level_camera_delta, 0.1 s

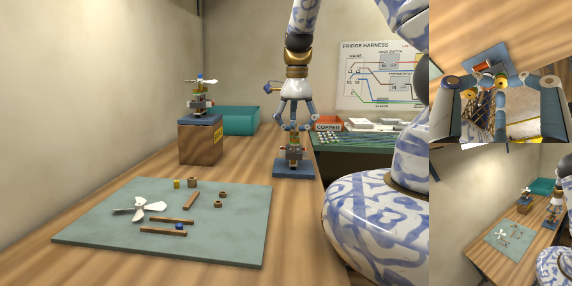R 226 179 878, 0 100 0, 93 0 36, 26, tips 0 -21 132, 19 10 132, -18 10 132. Base. Camera 290, 0 24 97, 100 1 0

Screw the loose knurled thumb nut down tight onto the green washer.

R500499500500448500501t500500500i500500500m500500500 B500500500
